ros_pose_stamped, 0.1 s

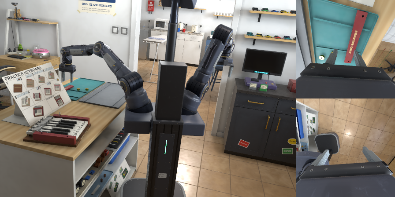R 286 -426 1108, 0 0 -100, 0 -100 0, 110. L 463 681 952, 8 4 -100, 21 98 5, 52. Base. Camera -1402 216 1544, 93 -8 -35, -5 -100 8
right_pose: {position: {x: 0.2863, y: -0.4255, z: 1.1081}, orientation: {x: -1.000, y: 0.000, z: 0.001, w: 0.001}}
right_gripper: {position: 0.1100}
left_pose: {position: {x: 0.4629, y: 0.6806, z: 0.9519}, orientation: {x: 0.108, y: 0.993, z: 0.022, w: 0.040}}
left_gripper: {position: 0.0524}
base: {forward: 0.0000, left: 0.0000, turn_left: 0.000}

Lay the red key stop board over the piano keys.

right_pose: {position: {x: 0.2861, y: -0.4254, z: 1.1083}, orientation: {x: -1.000, y: 0.000, z: 0.001, w: 0.000}}
left_pose: {position: {x: 0.4836, y: 0.6999, z: 0.9422}, orientation: {x: 0.153, y: 0.987, z: 0.029, w: 0.041}}
base: {forward: -0.0002, left: 0.0000, turn_left: 0.000}
